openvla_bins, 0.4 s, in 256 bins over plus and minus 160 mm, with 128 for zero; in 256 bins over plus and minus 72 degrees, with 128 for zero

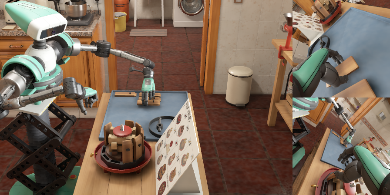R -258 47 1553, 10 77 62, 22 -63 74, 30, tips 15 24 124, 24 69 126, 6 69 126, -10 40 66, -21 39 60. L -4 24 2109, 1 89 45, 7 -45 89, 38, tips 15 -19 124, 23 -73 125, 6 -72 125, -10 -41 61, -21 -40 55. Base. Camera 1030, 0 -89 -46

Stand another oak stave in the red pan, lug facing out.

150 114 174 143 122 117 80 128 128 128 128 128 128 128 128 128 128 128 128 128 128 128 100 119 83 127 168 127 62 127 136 131 129 124 129 128 123 130 128 128 126 128 127 126 128 128 128
